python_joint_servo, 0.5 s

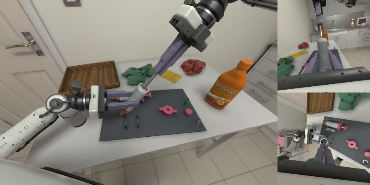R joints 110 19 -94 69 -41 85 24, 463 26 1162, -27 52 -81, 38 -72 -58, 9. L joints -5 50 -5 130 -82 40 -44, 420 105 1038, 46 -86 -20, -88 -48 1, 45. Torso joints 389. Base. Head 14 45. Camera 149 20 1361, 68 17 -71, 24 -97 0
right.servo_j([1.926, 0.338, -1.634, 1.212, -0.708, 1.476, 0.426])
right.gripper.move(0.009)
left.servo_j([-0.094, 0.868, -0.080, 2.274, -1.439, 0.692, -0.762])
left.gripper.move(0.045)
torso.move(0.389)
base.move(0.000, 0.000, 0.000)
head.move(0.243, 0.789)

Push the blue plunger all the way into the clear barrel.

right.servo_j([1.878, 0.315, -1.689, 1.321, -0.727, 1.321, 0.453])
right.gripper.move(0.000)
left.servo_j([-0.083, 0.860, -0.086, 2.277, -1.438, 0.684, -0.763])
left.gripper.move(0.035)
